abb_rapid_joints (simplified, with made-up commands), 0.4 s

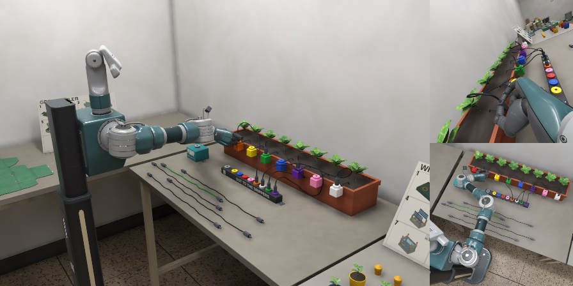R joints 84 -2 -105 65 -157 101 4, 720 35 133, 91 -1 -41, 0 -100 3, 2, tips 18 35 106, 19 57 107, 6 45 63, -10 43 56, -22 42 51. Torso joints 628. Base. Camera -430 -1511 836, 51 79 -35, 83 -56 -4
MoveAbsJ [83.7,-1.9,-105.0,64.6,-157.2,100.8,4.3], v10, fine, tool0;
g_MoveTo 1.6;
Set_thumb [18.2,34.6,105.6];
Set_index [18.7,57.2,106.8];
Set_middle [6.4,45.1,62.6];
Set_ring [-10.1,42.9,55.9];
Set_little [-21.9,41.7,50.6];
Set_torso [627.7];
Set_base [0.0,0.0,0.0];

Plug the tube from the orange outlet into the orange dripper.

MoveAbsJ [83.4,-2.0,-105.0,64.5,-157.3,100.6,4.4], v10, fine, tool0;
g_MoveTo 0.0;
Set_thumb [21.3,58.5,89.9];
Set_index [23.4,35.7,91.2];
Set_middle [6.5,45.0,62.2];
Set_ring [-10.2,42.8,55.7];
Set_little [-21.4,41.7,50.7];
